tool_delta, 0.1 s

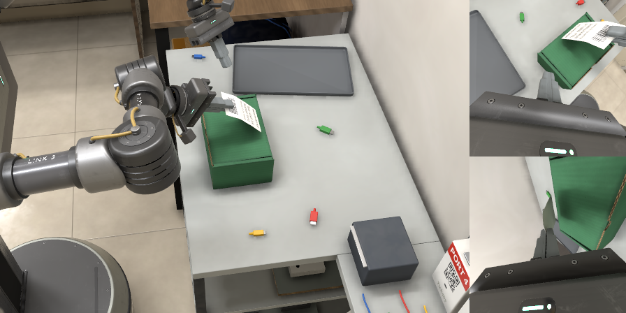R -8 940 913, 78 49 40, -49 86 -9, 0. L -12 949 1073, 42 81 -41, -70 0 -72, 0. Base. Camera 1120, 1 78 63, 100 -1 0

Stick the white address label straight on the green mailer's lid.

R496501499500500500499 L501500501 B500500500
